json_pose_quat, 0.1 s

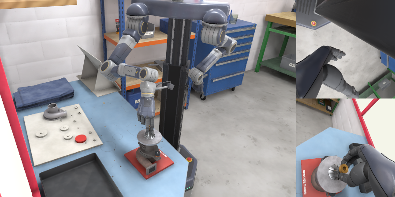R 529 20 206, -1 0 -100, 96 27 -1, 17, tips 14 30 124, 24 64 125, 6 62 125, -10 41 58, -21 40 52. L -147 184 150, -91 39 -14, -2 29 96, 96, tips 15 12 123, 21 -106 124, 4 -106 125, -13 -107 122, -28 -104 102. Base. Camera 1377 268 869, -83 -25 -50, -31 95 3
{"right": {"position": [0.529, 0.020, 0.206], "rotation": [0.004, -0.606, -0.796, 0.001], "gripper": 0.017, "thumb": [0.014, 0.030, 0.124], "index": [0.024, 0.064, 0.125], "middle": [0.006, 0.062, 0.125], "ring": [-0.010, 0.041, 0.058], "little": [-0.021, 0.040, 0.052]}, "left": {"position": [-0.147, 0.184, 0.150], "rotation": [0.429, 0.331, -0.678, -0.497], "gripper": 0.096, "thumb": [0.015, 0.012, 0.123], "index": [0.021, -0.106, 0.124], "middle": [0.004, -0.106, 0.125], "ring": [-0.013, -0.107, 0.122], "little": [-0.028, -0.104, 0.102]}, "base": [0.000, 0.000, 0.000]}

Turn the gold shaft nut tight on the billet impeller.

{"right": {"position": [0.530, 0.021, 0.207], "rotation": [-0.002, -0.764, -0.646, 0.003], "gripper": 0.003, "thumb": [0.017, 0.039, 0.122], "index": [0.023, 0.059, 0.123], "middle": [0.006, 0.058, 0.123], "ring": [-0.010, 0.041, 0.057], "little": [-0.021, 0.041, 0.051]}, "left": {"position": [-0.147, 0.185, 0.149]}}
